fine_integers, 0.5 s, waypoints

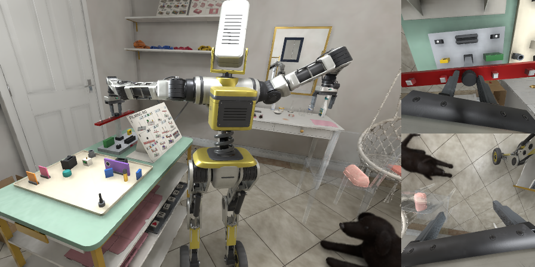R 192 -650 338, 0 0 -100, 0 100 0, 110. L 442 624 212, -1 0 -100, -75 66 0, 41. Base. Camera -782 227 560, 92 -13 -37, -13 -99 4
19246,-64960,33837,5,31414,2,11000,44238,62385,21243,12931,-28569,-31,4098,0,0,0

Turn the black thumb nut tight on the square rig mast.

19244,-64956,33840,5,31414,1,11000,44209,62408,21241,20965,-23317,3,4098,-4,6,5
